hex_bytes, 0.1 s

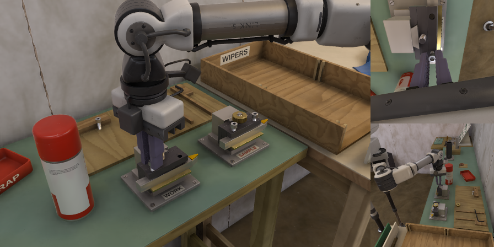R -64 377 471, 0 100 1, 76 1 -65, 12. Base. Camera 1267, -1 55 84, 100 2 0

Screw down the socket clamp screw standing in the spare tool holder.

7FB7F88037FB811AA0FED800800800
